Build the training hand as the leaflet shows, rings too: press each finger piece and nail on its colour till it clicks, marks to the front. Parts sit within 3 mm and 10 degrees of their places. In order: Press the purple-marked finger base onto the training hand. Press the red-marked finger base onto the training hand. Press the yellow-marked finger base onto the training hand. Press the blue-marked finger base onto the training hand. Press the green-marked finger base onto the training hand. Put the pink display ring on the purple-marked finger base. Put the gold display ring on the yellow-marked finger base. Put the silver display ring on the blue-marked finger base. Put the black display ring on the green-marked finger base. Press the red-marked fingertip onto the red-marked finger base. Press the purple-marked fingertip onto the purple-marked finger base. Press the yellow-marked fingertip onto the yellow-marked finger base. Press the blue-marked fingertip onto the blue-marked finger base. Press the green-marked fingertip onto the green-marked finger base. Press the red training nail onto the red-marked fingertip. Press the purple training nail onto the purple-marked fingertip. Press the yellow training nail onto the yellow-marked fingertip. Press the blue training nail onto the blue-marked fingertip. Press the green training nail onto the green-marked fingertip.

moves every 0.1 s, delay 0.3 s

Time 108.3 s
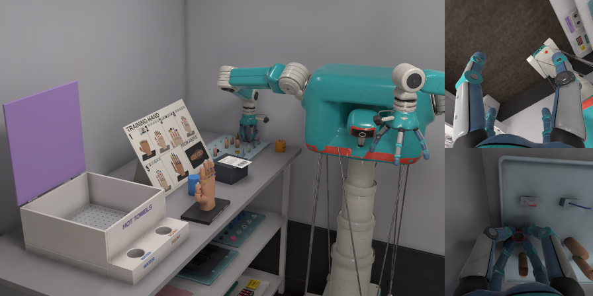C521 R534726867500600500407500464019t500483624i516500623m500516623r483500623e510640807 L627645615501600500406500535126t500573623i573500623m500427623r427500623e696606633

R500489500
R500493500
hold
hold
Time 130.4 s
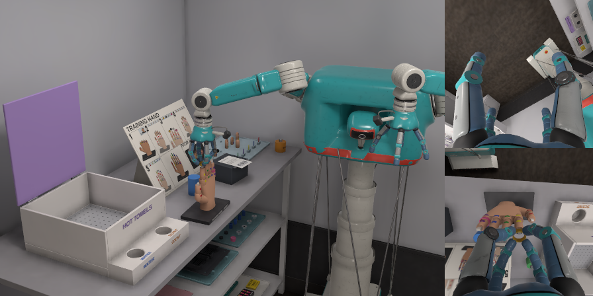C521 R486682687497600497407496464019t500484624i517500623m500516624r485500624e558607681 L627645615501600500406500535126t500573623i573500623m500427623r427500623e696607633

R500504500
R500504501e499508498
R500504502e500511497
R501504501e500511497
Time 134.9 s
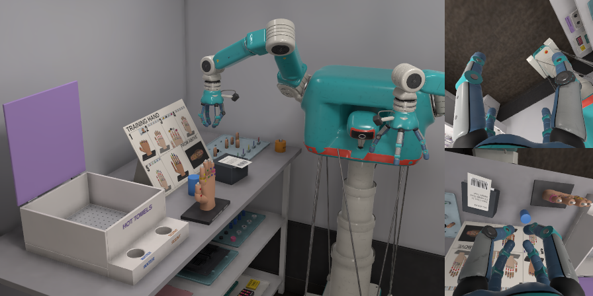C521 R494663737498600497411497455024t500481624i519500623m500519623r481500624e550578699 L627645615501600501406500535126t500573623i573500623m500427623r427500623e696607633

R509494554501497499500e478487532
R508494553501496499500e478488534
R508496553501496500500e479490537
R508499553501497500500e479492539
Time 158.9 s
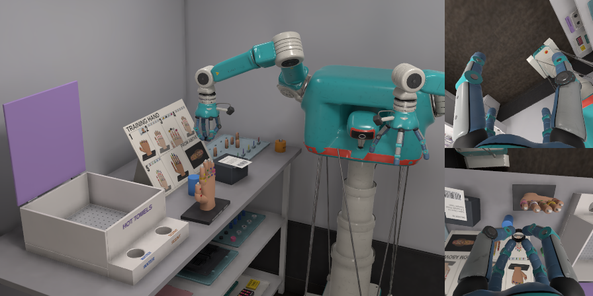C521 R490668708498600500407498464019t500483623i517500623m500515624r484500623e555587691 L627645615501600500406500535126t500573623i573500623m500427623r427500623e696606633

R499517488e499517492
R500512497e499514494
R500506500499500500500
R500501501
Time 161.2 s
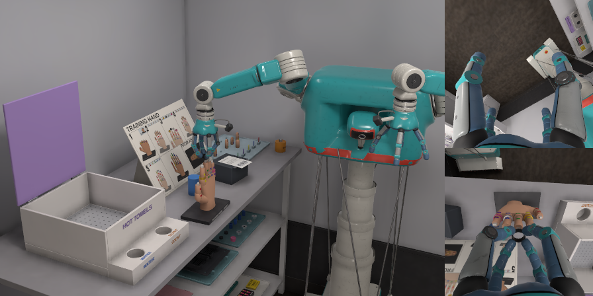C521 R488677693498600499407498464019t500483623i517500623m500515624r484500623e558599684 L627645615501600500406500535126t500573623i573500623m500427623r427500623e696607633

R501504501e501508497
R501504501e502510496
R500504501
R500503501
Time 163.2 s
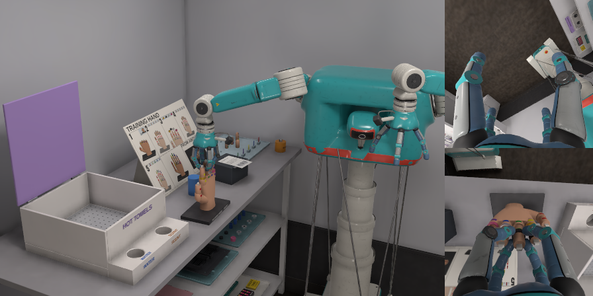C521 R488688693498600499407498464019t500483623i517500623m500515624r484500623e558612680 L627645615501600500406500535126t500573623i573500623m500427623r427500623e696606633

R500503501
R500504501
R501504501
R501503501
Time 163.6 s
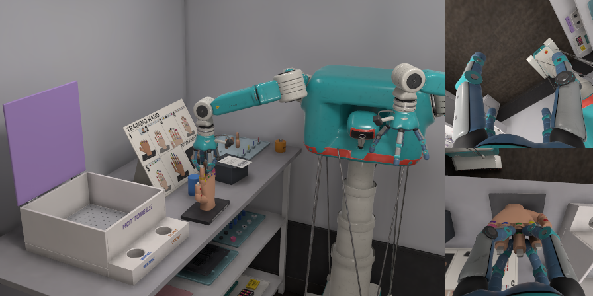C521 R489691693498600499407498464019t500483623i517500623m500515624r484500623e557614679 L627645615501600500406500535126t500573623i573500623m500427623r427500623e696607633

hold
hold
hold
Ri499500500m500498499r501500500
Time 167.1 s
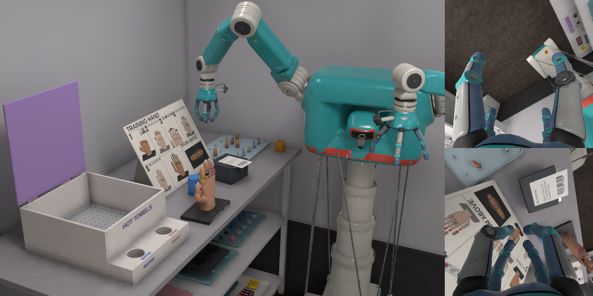C521 R488672776500600497489497401025t500481623i519500623m500519623r481500623e522569735 L627645615501600501406500535126t500573623i573500623m500427623r427500623e696607633

R505505543501481500500e484513522
R507507543501482500500e483516521
R509510543501482501500e482518522
R513513542501481501500e483520523
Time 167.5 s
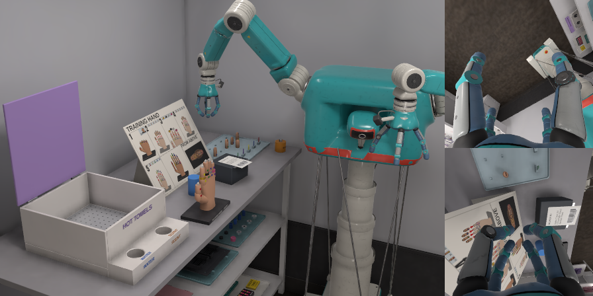C521 R489673795500600498517498402025t500481623i519500623m500519623r481500623e518570752 L627645615501600500406500535126t500573623i573500623m500427623r427500623e696607633

R517515541501481500500e484522524
R520518540501481500500e484525526
R524521538501481501500e485527527
R528525535501481501500e486531526
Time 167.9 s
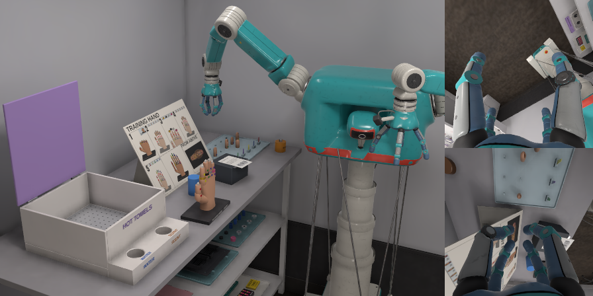C521 R492677812500600499540499409025t500481623i519500623m500519623r481500623e510577761 L627645615501600501406500535126t500573623i573500623m500427623r427500623e696607633

R530527533501482501500e488533528
R532529532501482501500
R532529530501483500500
R531531528501485500500
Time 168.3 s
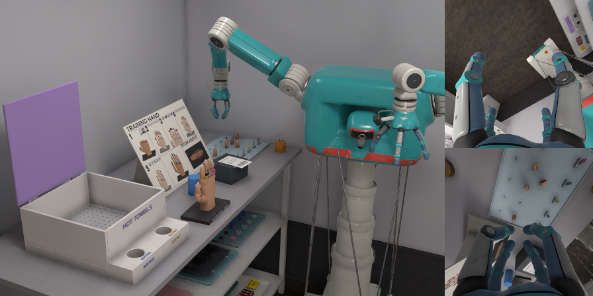C521 R503687830500600499567499426025t500481623i519500623m500519623r481500623e503589773 L627645615501600500406500535126t500573623i573500623m500427623r427500623e696607633

R524530522501488501500
R515529514500491501500
R508524508500494500500
R504518503
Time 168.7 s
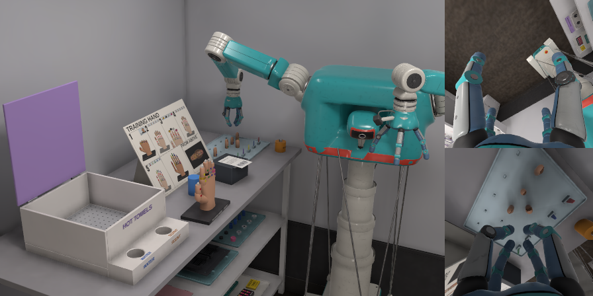C521 R517700844500600500583500445025t500481623i519500623m500519623r481500623e500605786 L627645615501600500406500535126t500573623i573500623m500427623r427500623e696606633

R501510501
R500504500
hold
hold
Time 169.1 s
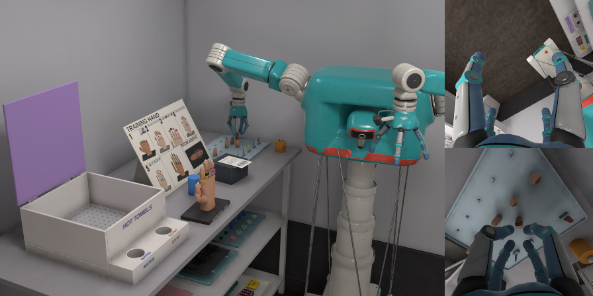C521 R522711848500600500588500453025t500481623i519500623m500519623r481500623e500616792 L627645615501600500406500535126t500573623i573500623m500427623r427500623e696606633

hold
hold
R500503500501493500500t500498500i503500500m500503500r497500500
R501508500501487500500
R501510500500484500500m500502500
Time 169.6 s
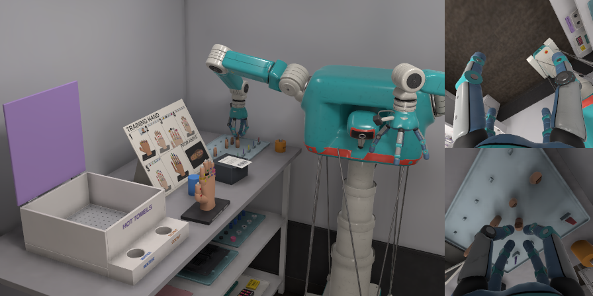C521 R522712848500600500588500453025t500481623i519500623m500519623r481500623e500616793 L627645615501600500406500535126t500573623i573500623m500427623r427500623e696606633

R500510501500484500500i501500500
R500514500500490500500
R500517500500495501500
R500516500
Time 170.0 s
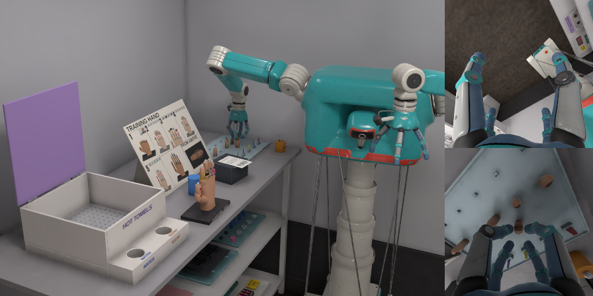C521 R522716848500600500596500471029t500479623i521500623m500521623r479500623e501618793 L627645615501600500406500535126t500573623i573500623m500427623r427500623e696606633

R500511500
R501505500
hold
hold
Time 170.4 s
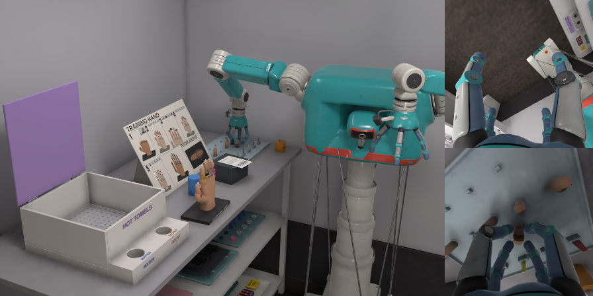C521 R522723848500600500597500478029t500479623i521500623m500521623r478500623e501622795 L627645615501600500406500535126t500573623i573500623m500427623r427500623e696606633

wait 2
Rt500505500i495500500m500495500r506500500
hold
Rt500505500i495500500
Rt500505500i494500500m500495500r506500500
Rt500505500i494500500m500495500r506500500
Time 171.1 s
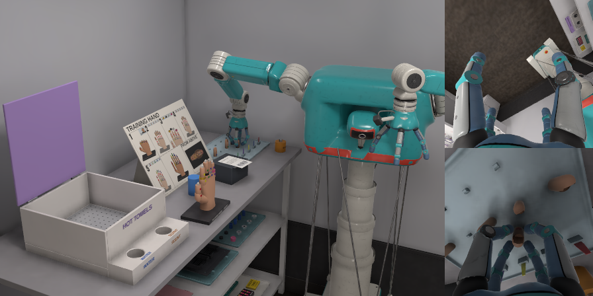C521 R522724848500600500597500478026t500481623i520500623m500520623r480500624e501623796 L627645615501600500406500535126t500573623i573500623m500427623r427500623e696606633

Rt500505500i494500500m500495500r506500500
Rt500502499i497500498m500498499r503500498
Rt500508495i488500493m500489494r512500493
Rt500514491i480500487m500481488r521500487
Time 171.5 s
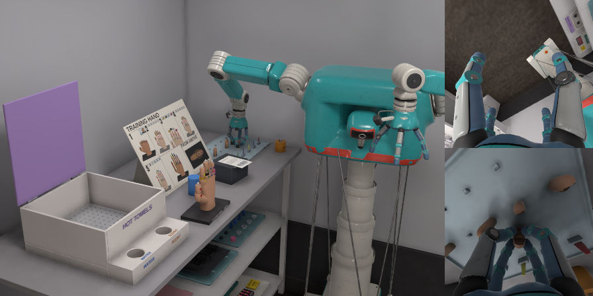C521 R522724848500600500597501478016t500486624i515500624m500515624r485500624e501623796 L627645615501600500406500535126t500573623i573500623m500427623r427500623e696606633

Rt500517490i475500484m500476485r525500484
R500495500i476500485
R500488500
R500479501m500478486
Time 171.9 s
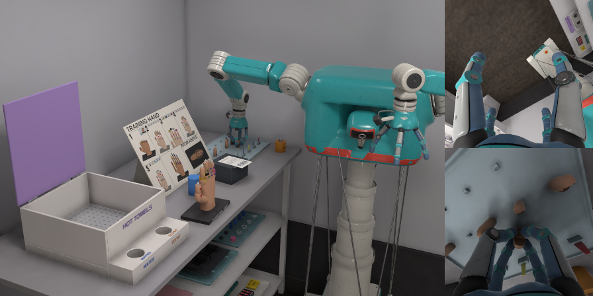C521 R522724848500600500597500478013t500487623i513500623m500514623r487500623e501623796 L627645615501600500406500535126t500573623i573500623m500427623r427500623e696606633

R501471501
R499463497500502499500
R498456490500507499500
R495461477500512500500
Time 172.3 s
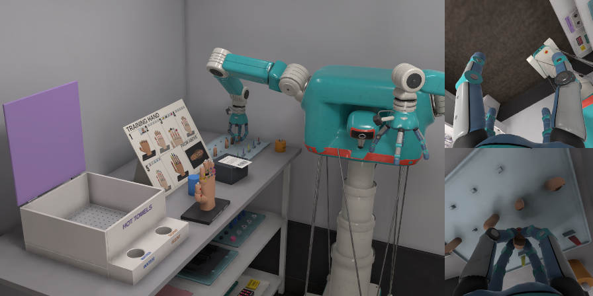C521 R522719848500600500597501477013t500487623i513500623m500514622r487500623e501620795 L627645615501600500406500535126t500573623i573500623m500427623r427500623e696606633

R492472462499514500500
R489482453499516500500
R488486451499518500500e505465467
R488488451499518499500
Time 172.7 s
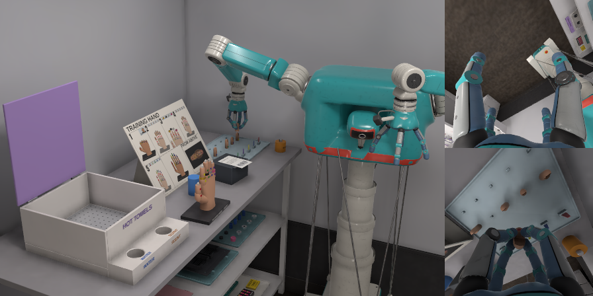C521 R520701840500600501594501465012t500488623i513500623m500514622r487500623e500606787 L627645615501600500406500535126t500573623i573500623m500427623r427500623e696606633

R489489453500518499500
R489489455500519500500
R490489457499519500500
R491490458499518499500
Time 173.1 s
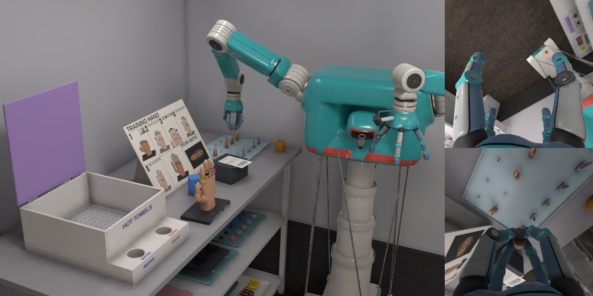C521 R515696819500600501581501442012t500488623i513500623m500514622r487500623e502590772 L627645615501600500406500535126t500573623i573500623m500427623r427500623e696607633

R491490459499518499500
R491490460499519500500
R491490461499519500500
R491490462499518500500
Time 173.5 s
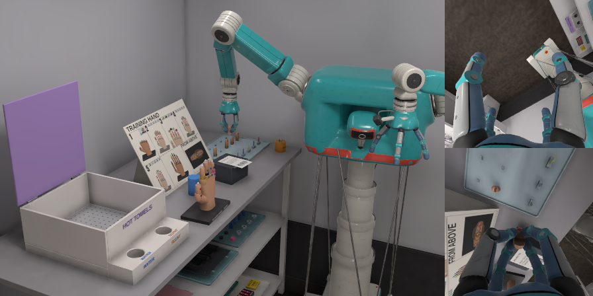C521 R511692799500600501562501422012t500488623i513500623m500514622r487500623e507580758 L627645615501600500406500535126t500573623i573500623m500427623r427500623e696607633

R491490462499518500500
R491491462499519500500
R491491463499519500500
R492490463499519499500
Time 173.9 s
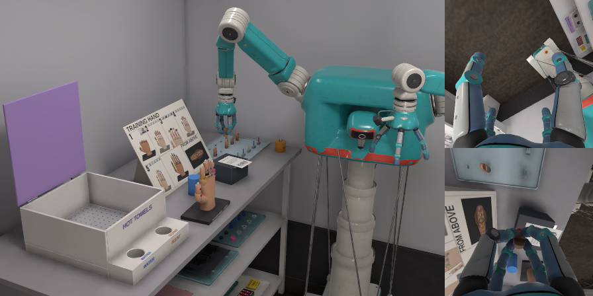C521 R506688782500600501538501408012t500488623i513500623m500514622r487500623e513576742 L627645615501600500406500535126t500573623i573500623m500427623r427500623e696607633

R492490462500519499500
R491491462500519500500
R491491463499518500500
R491490463499518500500
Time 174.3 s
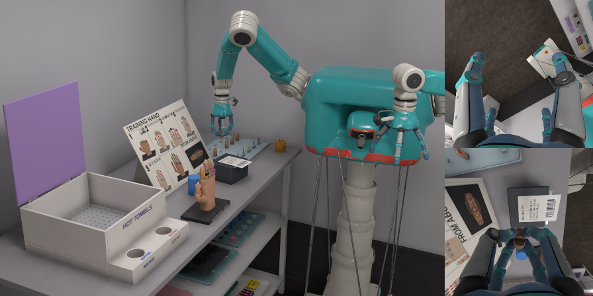C521 R503684766500600501511501401012t500488623i513500623m500514622r487500623e521576724 L627645615501600500406500535126t500573623i573500623m500427623r427500623e696607633

R492490463499519500500
R492490462499519500500
R491490462500519500500e525511477
R491490461500519500500
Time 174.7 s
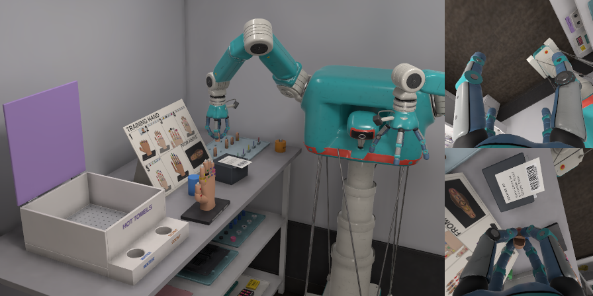C521 R498681749500600501483501401012t500488623i513500623m500514622r487500623e533580707 L627645615501600500406500535126t500573623i573500623m500427623r427500623e696607633

R491490460499518499500
R491490460499518499500
R490490458499519500500
R490489457500519500500
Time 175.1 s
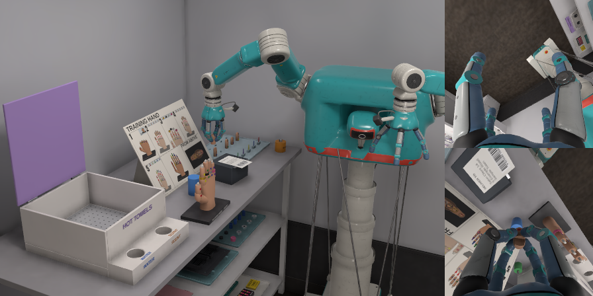C521 R495677731500600501456501410012t500488623i513500623m500514622r487500623e545585696 L627645615501600500406500535126t500573623i573500623m500427623r427500623e696606633

R490488455500519500500e513512490
R489488453499519500500
R489488451499518500500
R489489450500517500500
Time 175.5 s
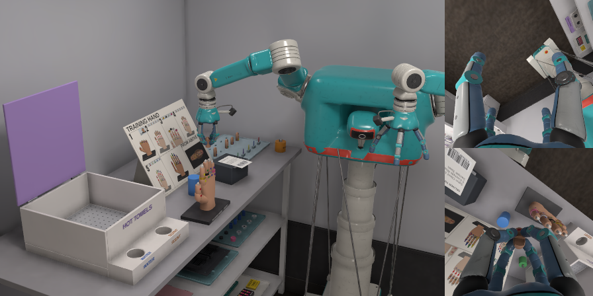C521 R490673712500600501433501426012t500488623i513500623m500514622r487500623e553592689 L627645615501600500406500535126t500573623i573500623m500427623r427500623e696607633

R489491450499516500500
R490504458499514500500e494515495
R493524473499510500500e493525492
R496535487e496532490
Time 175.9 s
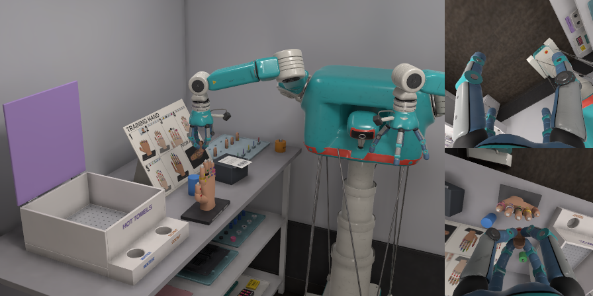C521 R485668690500600501416501446012t500488623i513500623m500514622r487500623e556598685 L627645615501600500406500535126t500573623i573500623m500427623r427500623e696606633

R499535496
R501527500
R501518502500501500500
R500510502
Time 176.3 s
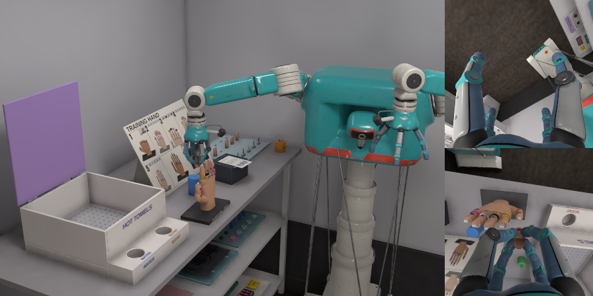C521 R482679679500600501410501456012t500488623i513500623m500514622r487500623e554609681 L627645615501600500406500535126t500573623i573500623m500427623r427500623e696607633

hold
hold
R501498501
hold
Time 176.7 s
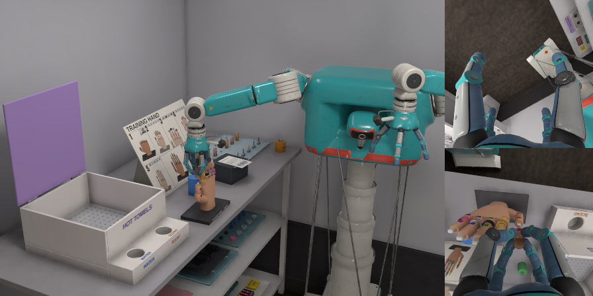C521 R482687679500600501410501457012t500488623i513500623m500514622r487500623e553615680 L627645615501600500406500535126t500573623i573500623m500427623r427500623e696607633

hold
hold
hold
hold
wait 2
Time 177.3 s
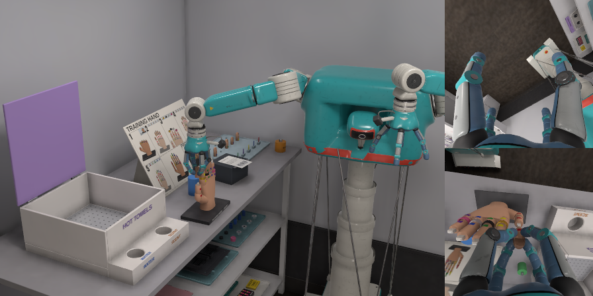C521 R482687679500600501410501457012t500488623i513500623m500514622r487500623e553615680 L627645615501600500406500535126t500573623i573500623m500427623r427500623e696607633

R500500501500499500500
R500501501500497501500
R501503501500496501500
R501503501501495501500
R501503501501495501500
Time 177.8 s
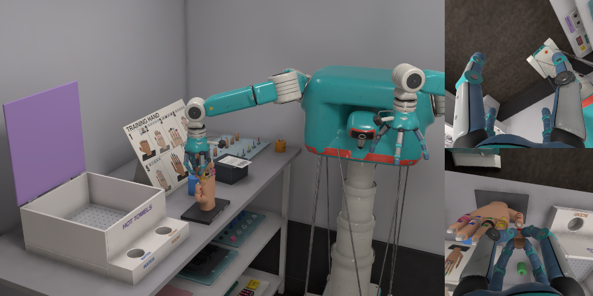C521 R482687679500600501410500456012t500488623i513500623m500514622r487500623e553615680 L627645615501600500406500535126t500573623i573500623m500427623r427500623e696607633

R501503501500495500500
R501504501500497500500
R501504501
R501504501
